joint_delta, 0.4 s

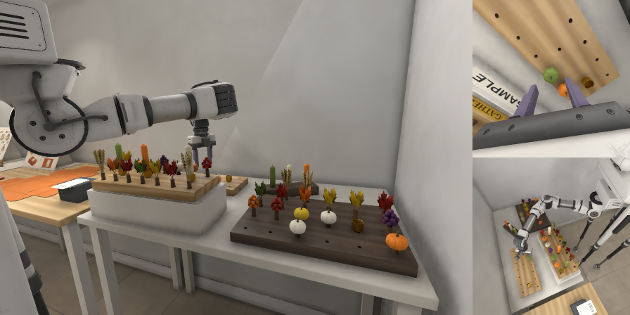R joints 20 95 -96 83 -84 85 -14, 784 215 130, -1 0 -100, 97 -24 -1, 54. Torso joints 676. Base. Camera 117 -538 382, 74 63 -23, 64 -77 -5

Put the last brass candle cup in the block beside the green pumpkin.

R501500500501500500501500 B559500468
